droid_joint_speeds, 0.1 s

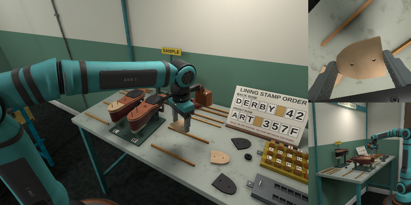R joints 43 -7 108 -1 78 -1, 443 -363 145, 0 -1 -100, 67 74 -1, 72. Camera -123 -499 611, 78 34 -52, 36 -93 -7

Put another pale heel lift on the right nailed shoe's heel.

[-0.35, -0.21, 0.03, -0.01, 0.19, 1.41, 0.45]
